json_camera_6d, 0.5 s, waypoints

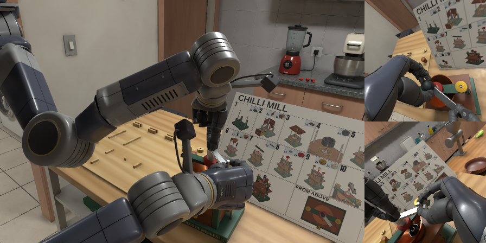R 96 99 558, 7 -3 100, 100 7 -7, 0, tips 19 39 124, 27 55 125, 7 45 63, -10 43 56, -22 42 51. L 73 46 619, -4 92 40, -11 39 -91, 18, tips 15 -29 125, 23 -62 125, 6 -63 125, -10 -43 56, -22 -42 51. Base. Camera 1392, 3 -92 -40
{"right": {"position": [0.096, 0.099, 0.558], "rotation": [0.064, -0.997, -0.031, 0.995, 0.066, -0.069], "gripper": 0.000, "thumb": [0.019, 0.039, 0.124], "index": [0.027, 0.055, 0.125], "middle": [0.007, 0.045, 0.063], "ring": [-0.010, 0.043, 0.056], "little": [-0.022, 0.042, 0.051]}, "left": {"position": [0.073, 0.046, 0.619], "rotation": [0.993, 0.077, -0.084, -0.107, 0.390, -0.915], "gripper": 0.018, "thumb": [0.015, -0.029, 0.125], "index": [0.023, -0.062, 0.125], "middle": [0.006, -0.063, 0.125], "ring": [-0.010, -0.043, 0.056], "little": [-0.022, -0.042, 0.051]}, "base": [0.000, 0.000, 0.000]}

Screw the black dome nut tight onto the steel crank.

{"right": {"position": [0.095, 0.101, 0.561], "rotation": [0.064, -0.997, -0.031, 0.995, 0.066, -0.069], "gripper": 0.000, "thumb": [0.018, 0.058, 0.116], "index": [0.020, 0.036, 0.116], "middle": [0.007, 0.045, 0.062], "ring": [-0.010, 0.043, 0.056], "little": [-0.021, 0.042, 0.051]}, "left": {"position": [0.074, 0.049, 0.619], "rotation": [0.713, 0.302, -0.633, -0.701, 0.263, -0.663], "gripper": 0.003, "thumb": [0.016, -0.045, 0.121], "index": [0.022, -0.057, 0.124], "middle": [0.007, -0.056, 0.123], "ring": [-0.010, -0.043, 0.056], "little": [-0.021, -0.041, 0.051]}, "base": [0.000, 0.000, 0.000]}
